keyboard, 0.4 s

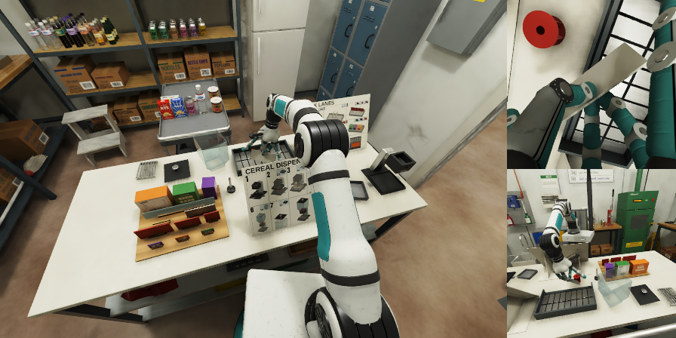R 52 668 680, -17 98 -13, 33 18 93, 1, tips 0 -5 145, 95 -31 143, 6 8 148, -6 9 147, -95 -31 143. Base. Camera 793, 0 76 65, 100 0 0

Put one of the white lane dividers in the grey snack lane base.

> d2 f10 w18 k2 e16 j1 z2
